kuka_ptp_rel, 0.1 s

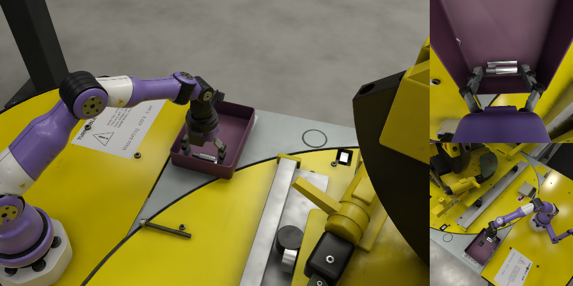R joints -10 50 72 0 58 -35, 411 74 23, 0 0 -100, 70 -71 0, 70. Camera 149 -560 850, 28 60 -75, 90 -44 -2

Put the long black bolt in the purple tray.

PTP_REL {A1 0.00, A2 -0.69, A3 -0.11, A4 0.00, A5 0.80, A6 0.00}
